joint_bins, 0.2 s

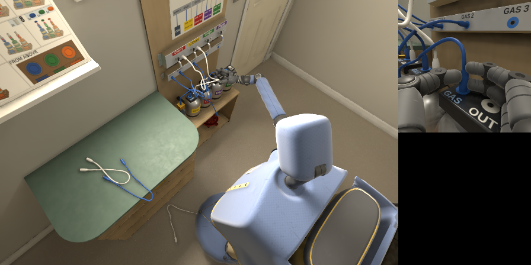R joints 16 40 15 63 -65 32 104, 855 -604 798, 75 65 6, 65 -76 1, 6, tips 0 -16 157, 15 10 161, -15 15 160. Torso joints 640. Base. Camera 151 317 1950, 32 -36 -88, -69 -72 5

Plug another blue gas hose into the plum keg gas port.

128 128 129 130 128 127 129 0 128 124 131 128 133 130 128 132 131 128 128 128 128
